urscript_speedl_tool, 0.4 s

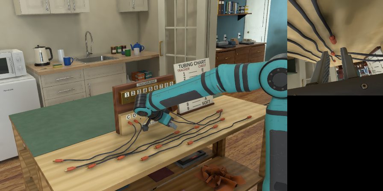R 120 517 1129, 60 67 44, -59 0 81, 22. Base. Camera 568, -1 30 95, 100 4 0

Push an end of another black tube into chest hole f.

speedl(in_tool([0.018, 0.002, 0.054, 0.00, 0.00, 0.00]), a=5)
rq_move(205)
set_base([0.000, 0.000, 0.000])
